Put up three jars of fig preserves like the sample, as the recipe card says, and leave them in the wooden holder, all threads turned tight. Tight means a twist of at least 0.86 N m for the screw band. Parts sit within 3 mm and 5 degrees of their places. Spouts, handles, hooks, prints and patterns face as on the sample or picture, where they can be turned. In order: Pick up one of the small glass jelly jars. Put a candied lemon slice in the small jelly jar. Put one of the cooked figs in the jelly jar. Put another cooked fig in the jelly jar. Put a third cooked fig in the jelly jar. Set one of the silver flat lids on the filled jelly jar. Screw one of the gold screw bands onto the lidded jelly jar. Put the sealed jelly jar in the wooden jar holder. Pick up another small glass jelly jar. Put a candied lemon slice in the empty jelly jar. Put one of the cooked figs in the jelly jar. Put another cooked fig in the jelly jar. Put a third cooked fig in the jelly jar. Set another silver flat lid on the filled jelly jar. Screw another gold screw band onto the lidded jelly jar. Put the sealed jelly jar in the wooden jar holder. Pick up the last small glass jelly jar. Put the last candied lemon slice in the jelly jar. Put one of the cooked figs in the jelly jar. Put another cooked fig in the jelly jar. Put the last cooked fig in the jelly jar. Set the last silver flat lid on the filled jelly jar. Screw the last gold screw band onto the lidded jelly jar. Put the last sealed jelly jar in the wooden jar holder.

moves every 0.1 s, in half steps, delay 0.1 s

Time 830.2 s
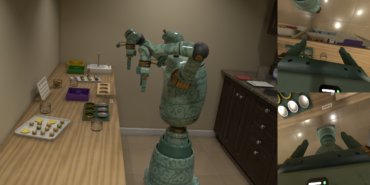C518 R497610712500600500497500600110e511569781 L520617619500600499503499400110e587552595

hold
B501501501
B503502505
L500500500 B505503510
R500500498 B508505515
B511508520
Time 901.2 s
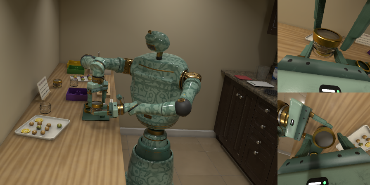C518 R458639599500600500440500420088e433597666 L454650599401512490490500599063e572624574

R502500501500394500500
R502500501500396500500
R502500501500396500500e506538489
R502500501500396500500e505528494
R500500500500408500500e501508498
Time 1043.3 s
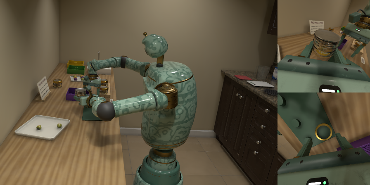C518 R437663685498599486401500514080e487609746 L424649650435512575576500565062e476623540

R500546494
R500548492e495514495
R500540494
R501532496
R501526496
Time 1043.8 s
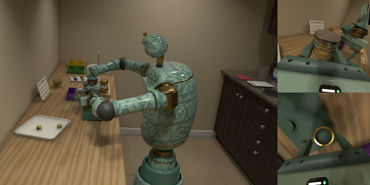C518 R437674684498599486401500514080e486612745 L424649650435512575576500565062e476623540

R501516498
hold
hold
R502498499498500501460
R500498500498500501460
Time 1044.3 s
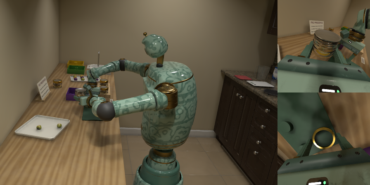C518 R437676683498599485401500515080e486614745 L424649650435512575576500565062e476623540

R500498500500500500460
R502498499500500500490
R502500499500500500490
R500500500500500500490
hold
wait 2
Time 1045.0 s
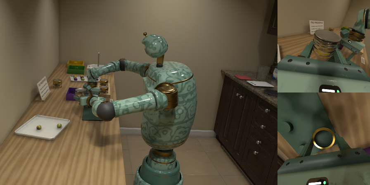C518 R437676683498599485401500515071e486614745 L424649650435512575576500565062e476623540

hold
hold
R503472503
R503444503500498500500
R502420499500490500500
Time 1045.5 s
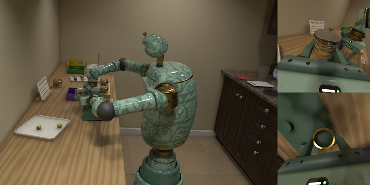C518 R437674684498599485401500515071e486613745 L424649650435512575576500565062e476623540

R500408494500484500500
R496400486502480499500
R494400477502478499500
R490408461500478500500
R486418446500478500500
